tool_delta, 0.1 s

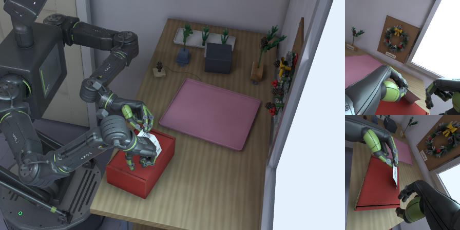R -52 1078 881, -9 99 -9, 82 12 56, 21, tips 15 29 124, 23 65 126, 7 64 126, -10 40 66, -22 39 60. L -41 1052 1003, 43 45 -78, -90 16 -41, 0, tips 14 -44 123, 23 -51 125, 6 -59 124, -10 -43 56, -22 -42 51. Base. Camera 2051, 4 70 71, 100 -5 0

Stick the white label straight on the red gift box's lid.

R500500500500500500501t500500501i500500500m500500500r500500500l500500500 L491505499500500500500t504494498i498507497m500501499r500500500l500500500 B500500500
